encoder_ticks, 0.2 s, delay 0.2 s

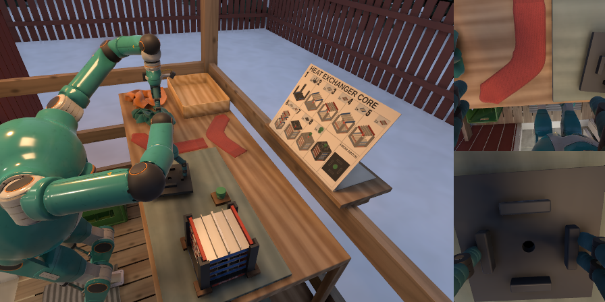R joints 127 50 -83 107 -75 85 87, 446 -32 59, 0 0 -100, -100 5 0, 102, tips 0 -61 146, 12 58 147, -12 58 147. L joints 146 78 -83 103 -57 105 -30, 439 207 244, 0 0 -100, 0 -100 0, 126, tips 0 75 145, 12 -74 147, -12 -74 147. Torso joints 379. Camera 435 -808 770, 23 75 -61, 96 -26 4
3496,2617,1109,3269,1192,3012,3039,102,0,-61,146,12,58,147,-12,58,147,3704,2934,1108,3221,1395,3241,1711,126,0,75,145,12,-74,147,-12,-74,147,379

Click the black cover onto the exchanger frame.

3516,2742,1152,3256,1246,3091,2901,86,0,-21,143,12,26,146,-12,25,146,3704,2934,1108,3222,1395,3241,1711,126,0,75,145,12,-74,147,-12,-74,147,379
